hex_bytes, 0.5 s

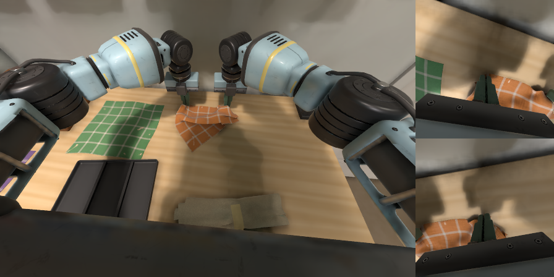R 78 401 453, 1 100 8, 100 0 -3, 2. L -86 401 458, 1 100 7, 100 -1 -3, 2. Base. Head 5 55. Camera 431, 0 82 57, 100 0 0

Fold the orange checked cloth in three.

8517FA8848067177F4FFF854800890815709802FFF800800800800800
